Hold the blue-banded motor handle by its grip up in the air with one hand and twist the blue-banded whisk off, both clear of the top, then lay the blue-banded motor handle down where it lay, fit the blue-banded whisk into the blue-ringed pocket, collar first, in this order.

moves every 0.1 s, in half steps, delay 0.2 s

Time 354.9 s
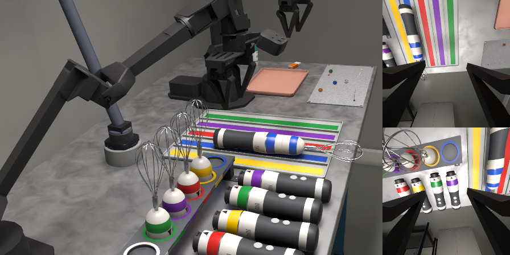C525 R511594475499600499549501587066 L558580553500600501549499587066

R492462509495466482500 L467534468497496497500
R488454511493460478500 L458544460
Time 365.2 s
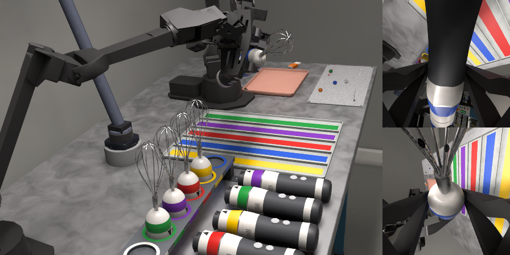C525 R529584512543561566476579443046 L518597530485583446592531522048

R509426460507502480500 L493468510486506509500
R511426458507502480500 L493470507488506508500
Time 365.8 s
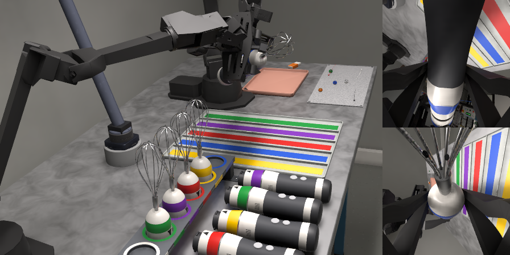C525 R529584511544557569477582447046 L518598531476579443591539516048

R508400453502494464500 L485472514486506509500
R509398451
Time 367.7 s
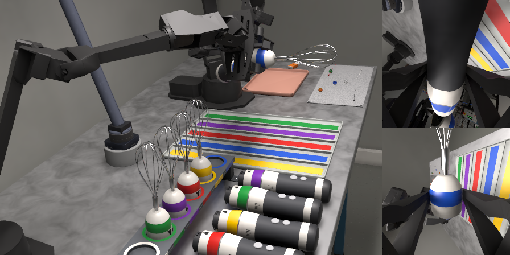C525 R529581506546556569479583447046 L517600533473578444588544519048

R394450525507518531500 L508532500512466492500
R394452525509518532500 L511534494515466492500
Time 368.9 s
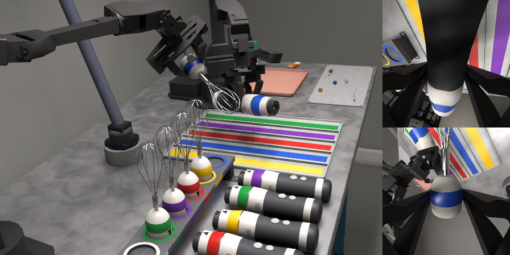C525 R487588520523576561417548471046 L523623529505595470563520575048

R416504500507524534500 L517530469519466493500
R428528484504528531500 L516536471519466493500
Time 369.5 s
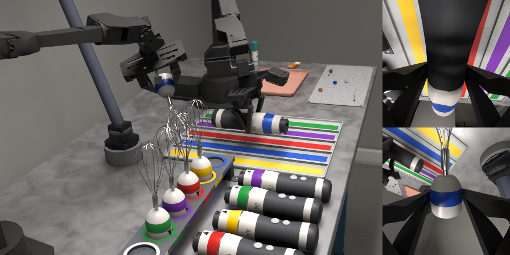C525 R471602518511583555402519491046 L527635525515599491539503592048

R468554461500526521500 L505536480
R479530467502520513500 L503520481
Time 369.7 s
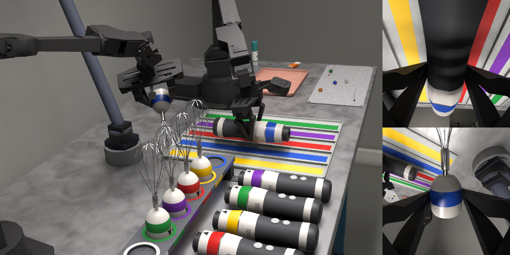C525 R468611515507585552400509499046 L527641525515599495536499593048

R489508476503514506500 L503510484494500497500
R495486488506510500500 L502502489
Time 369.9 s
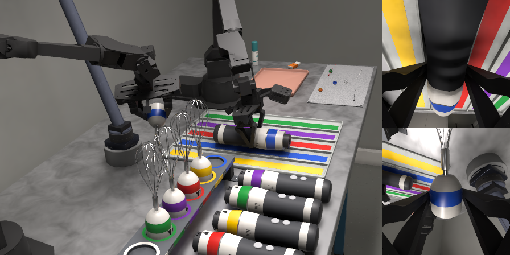C525 R466617512505587550400503505046 L527644524515599495536499593048

hold
hold
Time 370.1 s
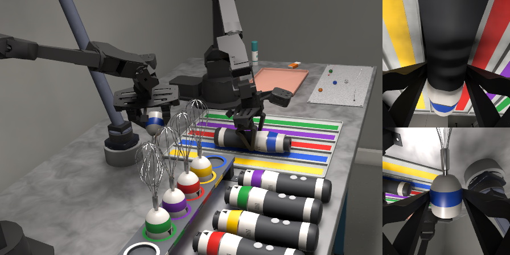C525 R465620511504587549400501507046 L527645524516599494535500594048

hold
L501486493496500499500
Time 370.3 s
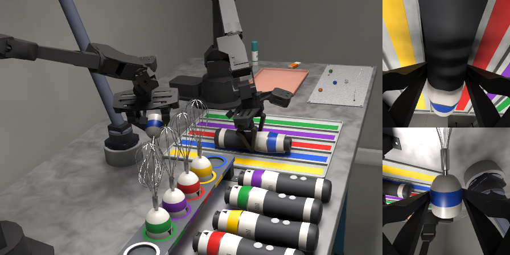C525 R465620510505587549400501508046 L528645524516599494535500594048

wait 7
R503466503 L501486493496500499510
R506480503510502495500 L501486493496500499509
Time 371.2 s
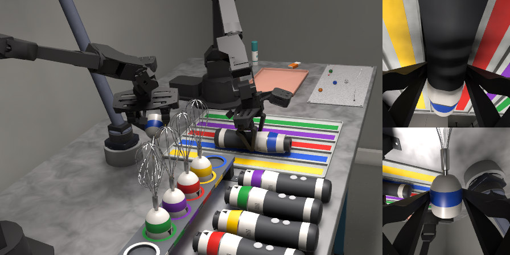C525 R465620510505587549400501508046 L528645524516599494535500594048

R507496504512500495500 L501484493
R509514505518500495500 L501472490494500500500
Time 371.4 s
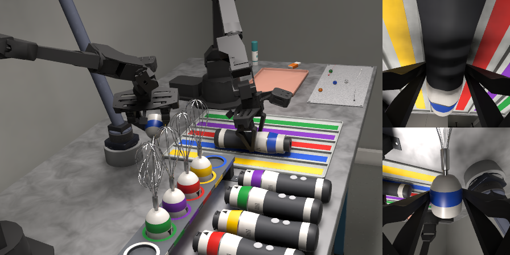C525 R465620511505587549400501508046 L528645524516598494535500594057

R510530507525500496500 L499456486492500500509
R510534509530502497500 L499428483489500501500
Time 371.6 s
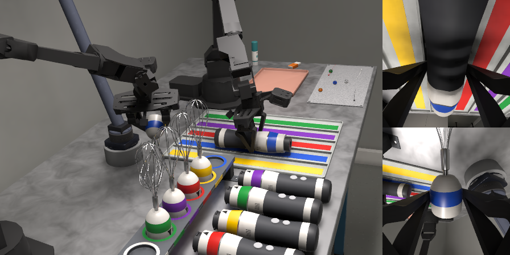C525 R465621511505585552400502507046 L528645524516599494535500594057

R509532511531504498500 L500396482
R508528512533504500500 L504366487
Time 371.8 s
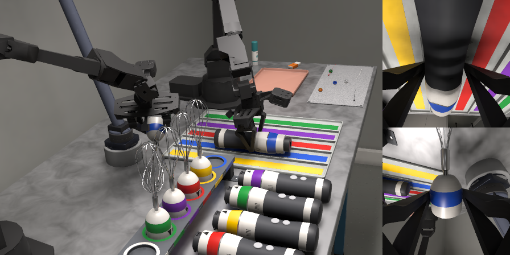C525 R465624512506581559400502506047 L527644524516599495535499594065

R505526512533504500500 L510354501487500499500
R506524511534504501500 L521362527
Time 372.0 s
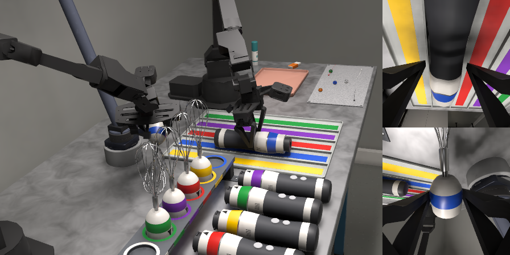C525 R466626513506575565400503506046 L527637523516599494535500594066

R506524511534506501500 L531380552490500499500
R506524508534506501500 L541398574
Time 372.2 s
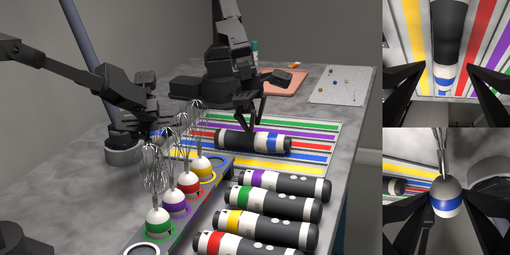C525 R466628514506569572400503505046 L528628525516599493536501593066

R506522508534506501500 L546418593496500499500
R505520507530506503500 L549428601
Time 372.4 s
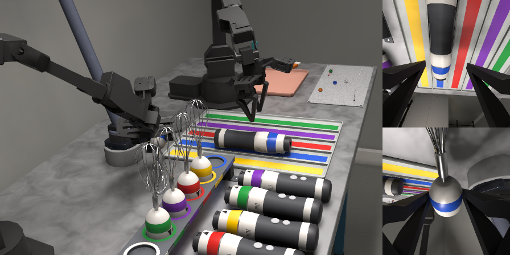C525 R466630515507563578400504506046 L531621529516598492536502593066

R505514507527504503500 L552432601
R503510503519504503500 L546438590
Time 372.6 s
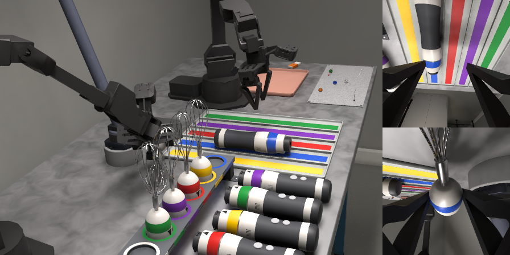C525 R466632516508556582400504507046 L535617537516599493536501593066

R503506503514504502500 L536446573
R503502500 L522460550
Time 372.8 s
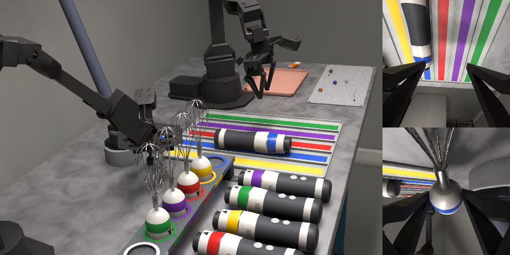C525 R467633516508551585400503507046 L539613544516599493537501593066

hold
hold
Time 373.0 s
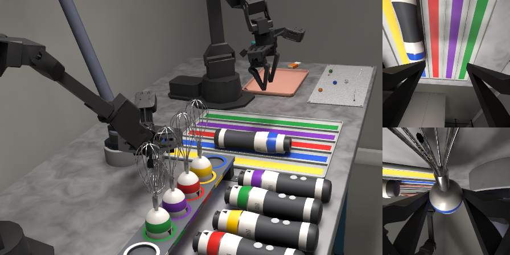C525 R467634516509549587400503508046 L541611548516598493536501593066

hold
R506490505493498502500
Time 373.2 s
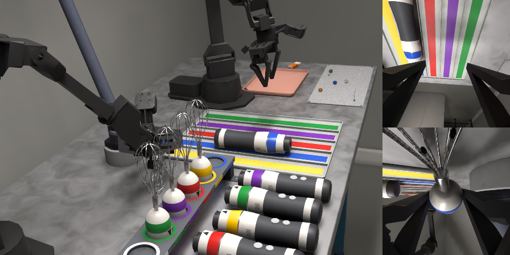C525 R467634516509549587400503508046 L541610550516598493536501593066

R514484515483494504500
R527470530472492501500
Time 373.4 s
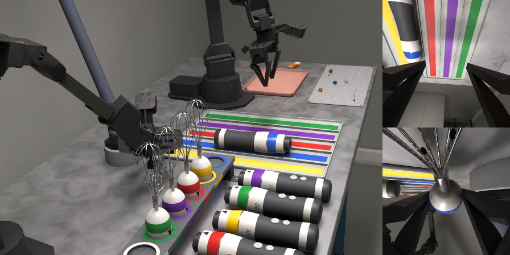C525 R467634516508550587400502508046 L541610550516599493536501593066

R538454542464486498500
R546446547457484494500
